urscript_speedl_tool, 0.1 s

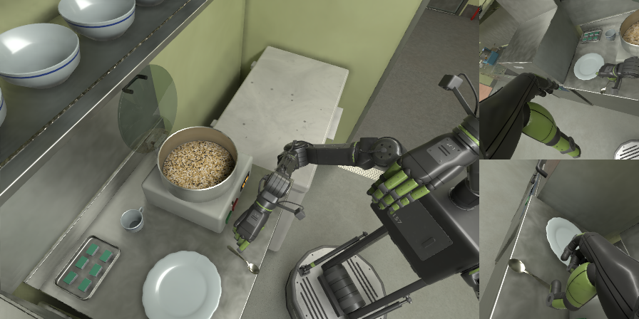R 80 928 354, -12 99 -12, -61 -16 -77, 22, tips 16 21 106, 17 73 107, 6 44 74, -10 40 66, -21 39 60. L 346 497 317, 0 100 0, 93 0 37, 96, tips 15 12 123, 21 -106 124, 4 -106 125, -13 -107 122, -28 -104 102. Camera 1030, 5 80 59, 100 -6 0

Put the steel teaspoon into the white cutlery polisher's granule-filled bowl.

speedl(in_tool([-0.001, 0.042, 0.174, 0.36, 0.08, 0.13]), a=5) # right
rq_move(197) # right
set_thumb([0.000, 0.000, 0.000]) # right
set_index([0.000, 0.000, 0.000]) # right
set_middle([0.000, 0.000, 0.000]) # right
set_ring([0.000, 0.000, 0.000]) # right
set_little([0.000, 0.000, 0.000]) # right
speedl(in_tool([0.001, 0.004, 0.000, 0.00, 0.00, 0.00]), a=5) # left
rq_move(0) # left
set_thumb([0.000, 0.000, 0.000]) # left
set_index([0.000, 0.000, 0.000]) # left
set_middle([0.000, 0.000, 0.000]) # left
set_ring([0.000, 0.000, 0.000]) # left
set_little([0.000, 0.000, 0.000]) # left
